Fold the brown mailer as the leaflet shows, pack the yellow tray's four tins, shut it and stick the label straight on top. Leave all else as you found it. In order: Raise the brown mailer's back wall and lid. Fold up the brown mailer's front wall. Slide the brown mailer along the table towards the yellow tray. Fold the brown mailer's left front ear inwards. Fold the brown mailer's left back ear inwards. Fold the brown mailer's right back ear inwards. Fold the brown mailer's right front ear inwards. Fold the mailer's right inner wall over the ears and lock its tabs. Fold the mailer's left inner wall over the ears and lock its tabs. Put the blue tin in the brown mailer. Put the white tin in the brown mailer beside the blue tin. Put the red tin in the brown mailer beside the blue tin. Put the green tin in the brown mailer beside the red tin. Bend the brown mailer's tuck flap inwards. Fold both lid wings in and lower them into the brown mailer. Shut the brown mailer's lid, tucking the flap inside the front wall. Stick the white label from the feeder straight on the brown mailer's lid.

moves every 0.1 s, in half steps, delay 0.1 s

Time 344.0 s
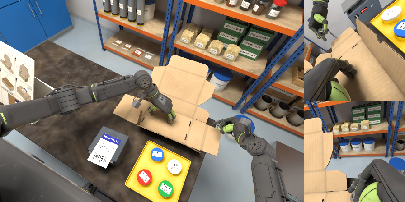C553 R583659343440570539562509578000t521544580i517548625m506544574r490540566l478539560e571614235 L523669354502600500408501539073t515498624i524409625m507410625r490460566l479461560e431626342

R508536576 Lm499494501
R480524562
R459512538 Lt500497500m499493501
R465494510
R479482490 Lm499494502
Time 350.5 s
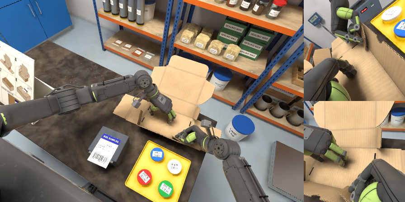C553 R541662328425566505537535586000t521544580i517549625m506544574r490540566l478539560e572611230 L523669354502600500408502539072t515497624i524409625m506409625r490460566l479461560e431626342

R559478503i500499500
R558490491
R558496491
R572492513
R577486536 Lt500499500
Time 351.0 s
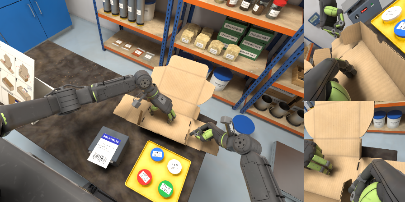C553 R556659328425566505537535586000t521544580i517547624m506544574r490540566l478539560e573610230 L523669354502600500408502539072t515497624i524409625m506409625r490460566l479461560e431626342

R548488529 Lm500494501
hold
R499498499
Lm499494501
Ri500502500
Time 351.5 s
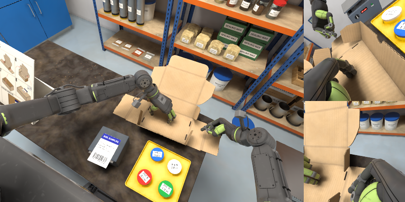C553 R567657333425566505536534587000t521544580i517547624m506544574r490540566l478539560e573611237 L523669354502600500408502539072t515497624i524409625m507409625r490460566l479461560e430626342

Rt500501507i498511503
Rt498490531i497531505
Rt495466543i496547502
Rt495447534i499544498l501500500 Lt500500501
Ri501533495
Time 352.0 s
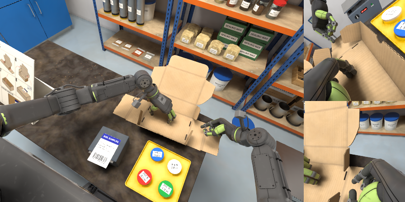C553 R567657333425566506537534586034t516516623i514587628m506544574r490540566l478539560e573611237 L523669354502600500408502539072t515497624i524409625m506409625r490460566l479461560e430626342

Rt499472501
Rt500489498
Rt500495499 Lm500494501
hold
R503496500506492494500t500513501i500489501
